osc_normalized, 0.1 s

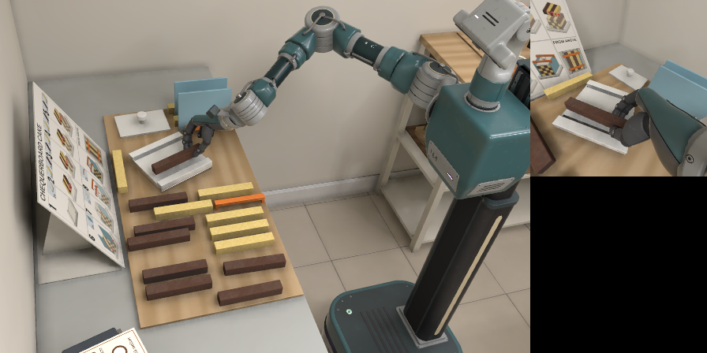R 630 -348 75, 40 15 -91, 39 -92 2, 17, tips 15 31 124, 23 64 125, 7 62 125, -10 43 56, -22 42 50. Base. Camera 907 833 1128, -29 -67 -68, -95 31 10

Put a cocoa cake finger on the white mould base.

[-0.002, -0.004, -0.004, 0.000, 0.000, 0.000, 0.94, 0.000, 0.000, 0.000, 0.000, 0.000, 0.000, 0.000, 0.000, 0.000, 0.000, 0.000, 0.000, 0.000, 0.000, 0.000, 0.000, 0.000, 0.000]
